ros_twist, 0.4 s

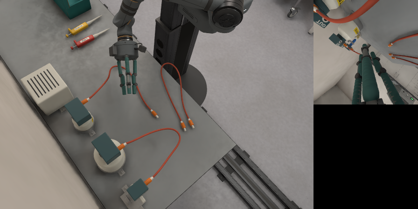R 117 -495 136, 77 -50 -39, -33 20 -92, 32. Base. Camera 533 -759 1064, -29 31 -91, 63 77 6

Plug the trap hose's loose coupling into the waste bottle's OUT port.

twist: {linear: {x: 0.050, y: 0.082, z: -0.047}, angular: {x: -0.02, y: -0.04, z: 0.72}}
gripper: {position: 0.032}
cmd_vel: {linear: {x: 0.000, y: 0.000}, angular: {z: 0.000}}
